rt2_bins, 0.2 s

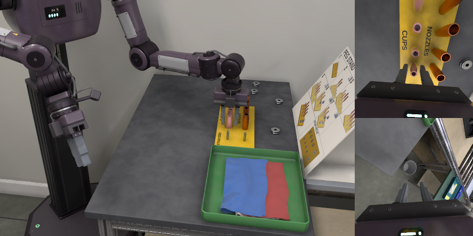R 574 -193 1003, 53 0 -85, 85 0 53, 31. L 507 382 869, 0 1 -100, 75 66 1, 33. Base. Camera 1357 -510 1604, -68 53 -51, 62 79 -1

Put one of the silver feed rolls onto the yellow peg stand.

0 128 128 128 128 128 128 182 127 128 129 128 128 128 180 128 128 128
